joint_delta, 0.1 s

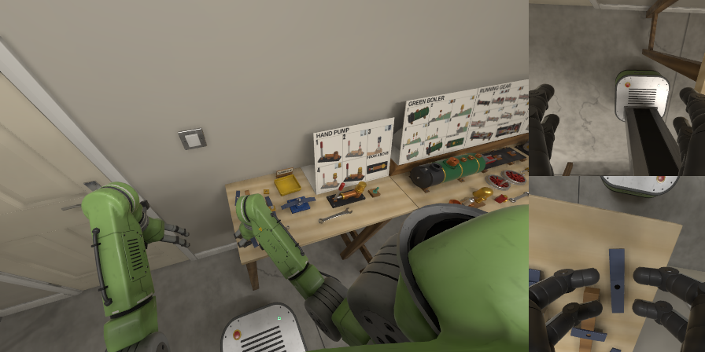R joints -23 -28 52 84 131 131 54, 399 -68 45, 7 1 -100, -19 98 0, 30, tips 18 -23 131, 18 23 130, -18 23 130, -18 -23 130. L joints 4 -45 96 66 109 161 -165, 402 222 178, 0 0 -100, 0 -100 0, 126, tips 18 74 147, 18 -74 147, -18 -74 147, -18 74 147. Torso joints 815. Base. Camera 105 -22 777, 61 -19 -77, -30 -95 0

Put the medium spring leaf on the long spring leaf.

R501503492500507492504499t500500500i500500500m500499500r500500500 L500499500501500500500500 B500500500
